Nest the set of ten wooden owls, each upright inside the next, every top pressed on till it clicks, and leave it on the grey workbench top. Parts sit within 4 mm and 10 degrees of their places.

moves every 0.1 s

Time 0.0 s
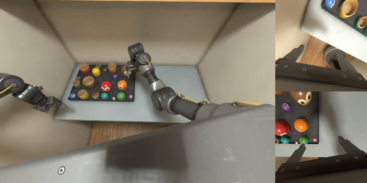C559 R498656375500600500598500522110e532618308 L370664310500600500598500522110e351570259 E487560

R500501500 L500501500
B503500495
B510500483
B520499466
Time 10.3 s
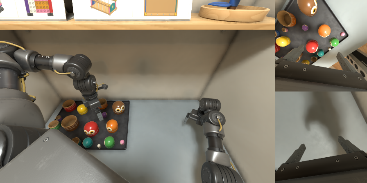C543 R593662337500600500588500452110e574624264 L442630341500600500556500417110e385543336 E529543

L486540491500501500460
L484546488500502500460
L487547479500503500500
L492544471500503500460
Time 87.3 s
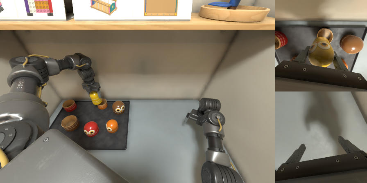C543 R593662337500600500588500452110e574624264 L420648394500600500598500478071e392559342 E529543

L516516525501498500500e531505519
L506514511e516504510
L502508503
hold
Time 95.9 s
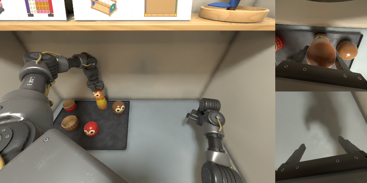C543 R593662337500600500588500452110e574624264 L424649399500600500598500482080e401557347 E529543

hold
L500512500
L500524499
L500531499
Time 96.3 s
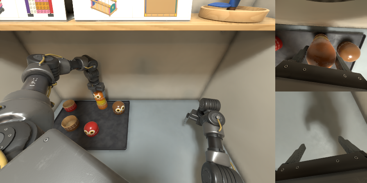C543 R593662337500600500588500452110e574624264 L423655399500600500598500482080e402560348 E529543

L500531500
L500527500
L500523499
L500518499
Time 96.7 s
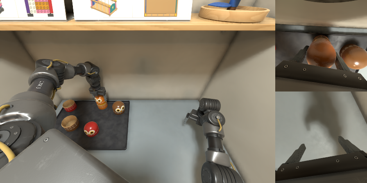C543 R593662337500600500588500452110e574624264 L423665399500600500598500482080e405565348 E529543

L500515500
L501514500
L501515500
L500513499
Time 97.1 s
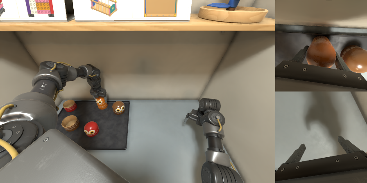C543 R592662338500600500588500452110e574624265 L423668400500600500598500482080e406569350 E529543

hold
hold
hold
hold
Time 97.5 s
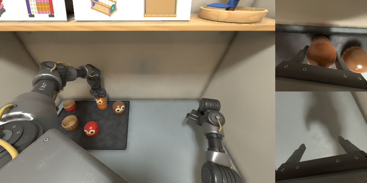C543 R593663338500600500588500452110e574624265 L423668400500600501598500482080e406569350 E529543

L499497500e497493500
L496481499e490483499
L485463500
L473455497
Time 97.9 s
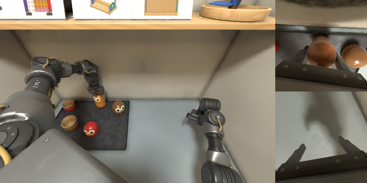C543 R593662337500600500588500452110e574624263 L420659398500600500598500482080e403563347 E529543

L461458495
L453468494
L447479496
L444487497
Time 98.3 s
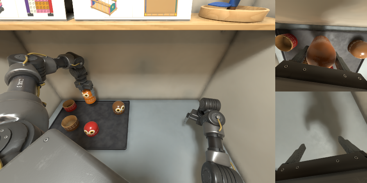C543 R593662337500600500588500452110e574624264 L401647397501600500598499482080e392556342 E529543

L443493496
L443497494
L443499494
L443500496
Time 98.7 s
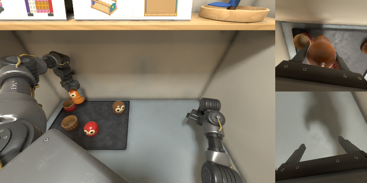C543 R593662337500600500588500452110e574624264 L378646395501600500598499482080e387557338 E529543

L442501496e507506504
L444503496e516513511
L456507496e520520513
L470511498e518524510
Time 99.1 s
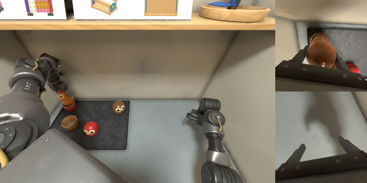C543 R593662337500600500588500452110e575624264 L359648393501600500598499482080e392562341 E529543

L486510500e511517505
L495506500
hold
L500500499
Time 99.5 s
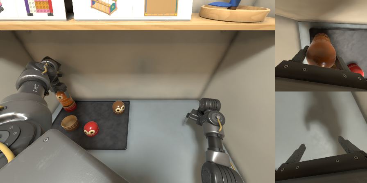C543 R593662337500600500588500452110e574624264 L356650393500600500598500482080e395566342 E529543

hold
hold
hold
L501506499
L502512499500501500500
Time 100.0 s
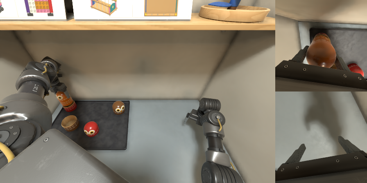C543 R593662337500600500588500452110e574624264 L356651393500600500598500482080e394567342 E529543

L502521499500508500500
L501527500500515500500
L500531500500519500500
L500530500500520500500
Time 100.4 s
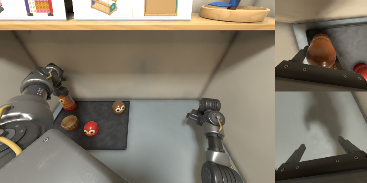C543 R593662337500600500588500452110e574624264 L356661393500600500594500466080e396573342 E529543

L501521500501520500500
L500512499501519500500
L500504499500513500500
hold
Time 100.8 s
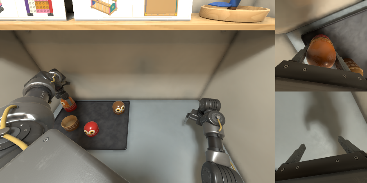C543 R593662337500600500588500452110e574624264 L356667393500600500583500444080e396577341 E529543

hold
hold
hold
L501501500501500500510
L501501500500500500507
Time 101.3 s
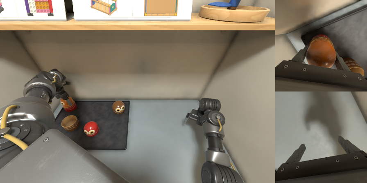C543 R593662337500600500588500452110e574624264 L356667393500600500582500443080e396577341 E529543

L500501500500500500500
hold
L500501500
hold
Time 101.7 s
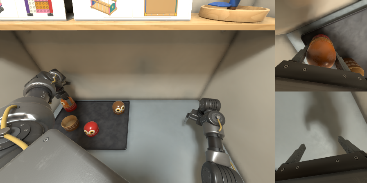C543 R593662337500600500588500452110e574624264 L356667393500600500582500443080e396577341 E529543

hold
hold
L500498500
L500489500
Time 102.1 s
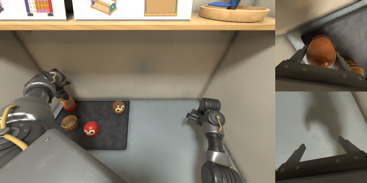C543 R593662337500600500588500452110e574624264 L356666393500600500582500443087e396577341 E529543

L500480500e497485502
L500474499e496481502
L502473497500500500514
L510471490500499500500
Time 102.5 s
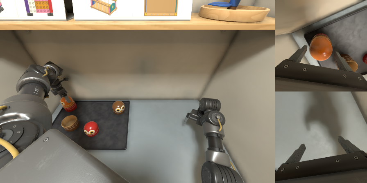C543 R593662337500600500588500452110e574624264 L357656393500600500583500444098e393569341 E529543

L520470482
L532477473499500500500
L538488467499501500500
L543497464
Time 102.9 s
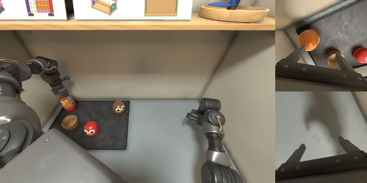C543 R593662338500600500588500452110e575624264 L369648383500600500583500444101e376557328 E529543

L546501462
L547502461
L548502460500500499500
L547502460
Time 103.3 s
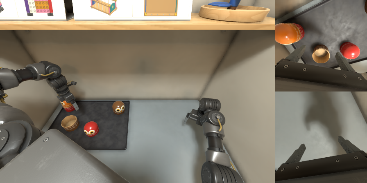C543 R593662337500600500588500452110e574624264 L388648368499600501582501443101e367557316 E529543

L547505459
L547508460
L548510459
L547514460
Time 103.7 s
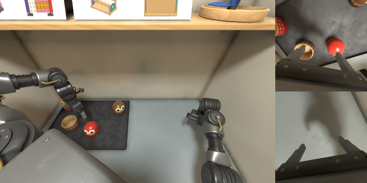C543 R593662337500600500588500452110e574624264 L406650352499600501582501443101e365557314 E529543

L545519461
L536525468
L523528479
L512523489
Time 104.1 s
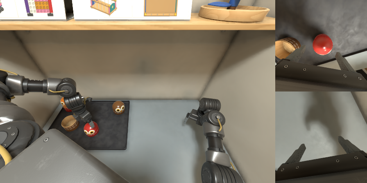C543 R593662337500600500588500452110e574624264 L418659342500600500582501443101e369559320 E529543

L504513496
L501505499
hold
hold
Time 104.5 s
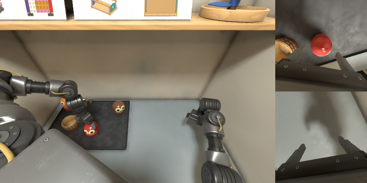C543 R593662337500600500588500452110e574624264 L419661341500600500582500443101e371560322 E529543

hold
L501514499
L501527498e510506511
L501536498e513507515
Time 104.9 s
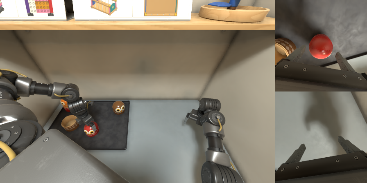C543 R593662337500600500588500452110e574624264 L419668341500600500582500443101e372561324 E529543

L501534501e512509513
L500528500
L500521499
L500514499
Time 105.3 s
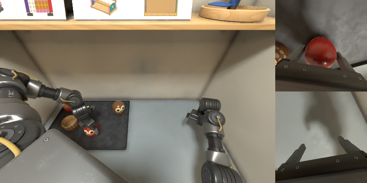C543 R593662337500600500588500452110e574624264 L419678341500600500582500443101e377565328 E529543

L500510500
L500506500
hold
hold
L500500500500500500460
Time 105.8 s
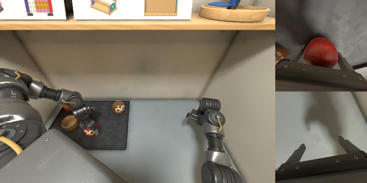C543 R593662337500600500588500452110e574624264 L419680341500600500582500443101e377566329 E529543

L500500500500500500460
L500500500500500500460
L500501500500500500460
L500499500500500500490
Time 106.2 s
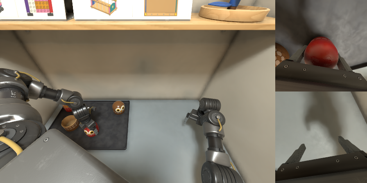C543 R593662337500600500588500452110e574624264 L419680341500600500582500443090e377566329 E529543

L500488500500500500490
L499473501500500500490
L494459505
L488451510
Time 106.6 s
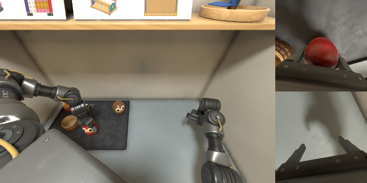C543 R593662337500600500588500452110e574624264 L418670342500600500582500443090e373562325 E529543

L481450515
L475454520
L469460526
L465467530
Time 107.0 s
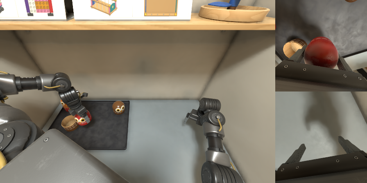C543 R593662337500600500588500452110e574624264 L409652349501600500582500443090e366557315 E529543

L461473533
L459480534
L457487535
L456493537
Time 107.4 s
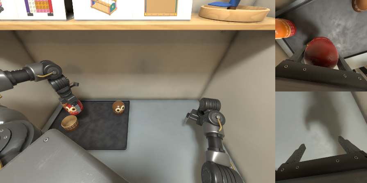C543 R593662337500600500588500452110e574624264 L393643362501600500582499443090e364556313 E529543

L456498538
L456500538
L455501538
L456502537e523498530
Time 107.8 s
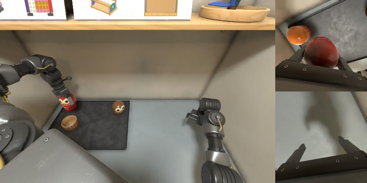C543 R593662337500600500588500452110e574624264 L376642377501600499582499443090e369556320 E529543

L459502534e529497535
L462502532e538499541
Re500502501 L467506527e547508544
L473512522e550523541
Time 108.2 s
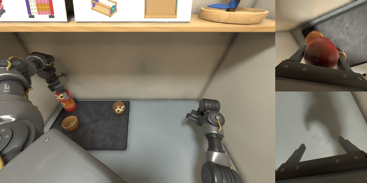C543 R593663338500600500588500452110e574624264 L361644389502600499583498444090e384558336 E529543

L482511517e541527529
L492507509e524519514
L498503503e508507504
hold
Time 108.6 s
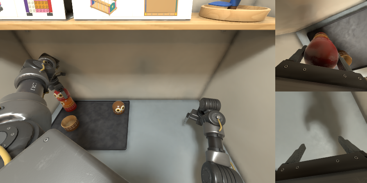C543 R593662337500600500588500452110e574624264 L356646393500600500582500443090e395564343 E529543

hold
L500501500
hold
hold
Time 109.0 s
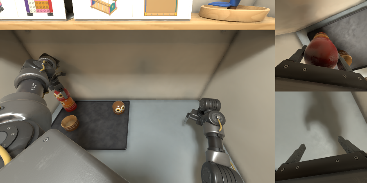C543 R593662337500600500588500452110e574624264 L356646393500600500582500443090e394564343 E529543

hold
L500513500
L501527500
L501535501
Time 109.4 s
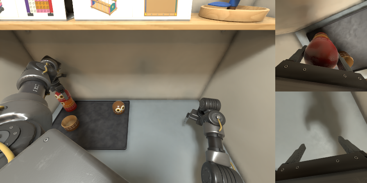C543 R593662338500600500588500452110e574624264 L356650393500600500582500443090e395567343 E529543

L500535501
L500530500
L500524499
L500520501
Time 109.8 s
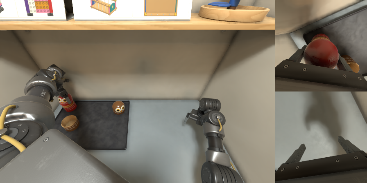C543 R592662338500600500588500452110e574624264 L356661394500600500583500444090e397576343 E529543

L499521500
L498526500
L498528501
L498527500
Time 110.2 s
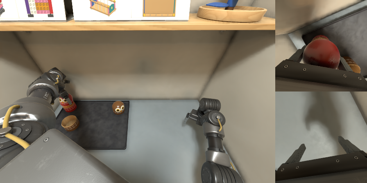C543 R592662338500600500588501452110e573624266 L355663395501600501583499444090e397580343 E529543

hold
hold
hold
hold
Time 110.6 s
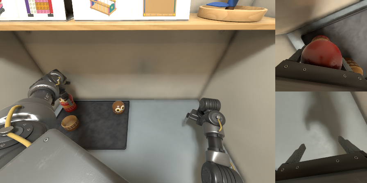C543 R592662338500600500588500452110e573624265 L356666395501600501583500444090e397581343 E529543

L499518501
L499520501
L499521501
hold
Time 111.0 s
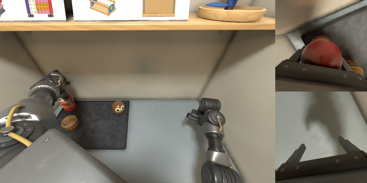C543 R592662338499600500588501452110e573624266 L355666395500600501583500444090e397582343 E529543

hold
L499523501
L499525501
L499526501
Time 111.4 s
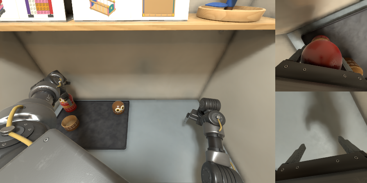C542 R592662338499600501588501452110e572624266 L355666395500600501583500444090e397583343 E529543

hold
hold
L499518501500500500500
L500511500
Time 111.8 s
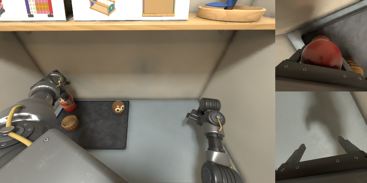C543 R592662338500600500588501452110e573624265 L355666395500600501583500444090e397582343 E529543

L500506500
L500503500
L500503500502500498500
L500503500504500497500
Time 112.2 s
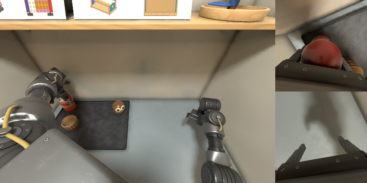C543 R592662338500600500588500452110e574624264 L356665393501600502583500444090e397579342 E529543

L500503500507500495500
L501503501508500494500
L501505503509500493500
L501505506510501493500
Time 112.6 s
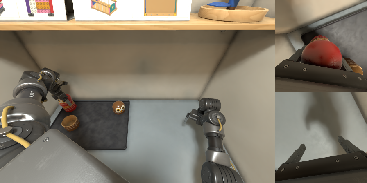C543 R592662338500600500588500452110e574624265 L356665393508599509583499445090e389574338 E529543

L502506507511501493500
L502506509511501494500
hold
hold
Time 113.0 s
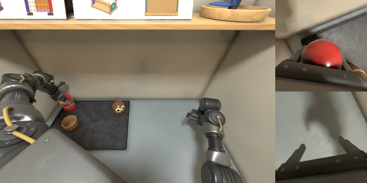C543 R593662337500600500588500452110e575624264 L358666394514597520583499444090e381572330 E529543

hold
hold
hold
L499501500
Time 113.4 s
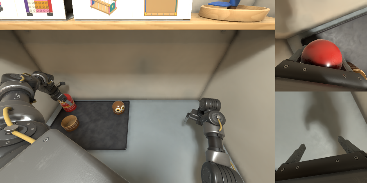C543 R593662337500600500588500452110e574624264 L357666394514597520583500444090e380572330 E529543

hold
L500503500
L500507500
L500509500
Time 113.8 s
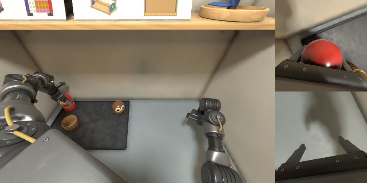C543 R593662337500600500588500452110e574624264 L357667394514597520583500444090e381573331 E529543

L500509500
L500506500
L501504500500500500514
hold
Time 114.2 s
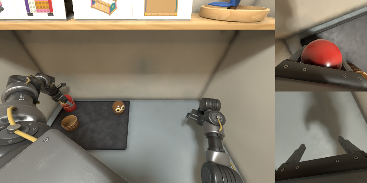C543 R593662337500600500588500452110e574624264 L357669394514597520583500444094e382575331 E529543

hold
hold
L499501499
L499499498496500503500
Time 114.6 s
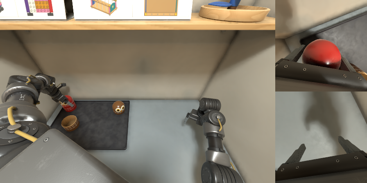C543 R593662337500600500588500452110e574624264 L357669394514597520583500444104e382575331 E529543

L499496497492500505500
L501494498489500507500
L499494499489500508500
L499496499490500508500
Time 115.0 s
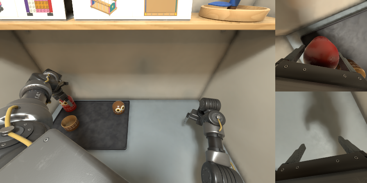C543 R593662337500600500588500452110e574624264 L356667393504600506583500444104e393578339 E529543

L499497499492500506500
hold
L500500499498500501500
hold
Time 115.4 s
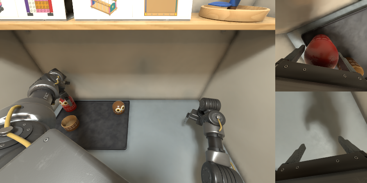C543 R593662337500600500588500452110e574624264 L356666393500600500583500444104e398580342 E529543

hold
hold
hold
L500500500500500500460
L500500500500500500460
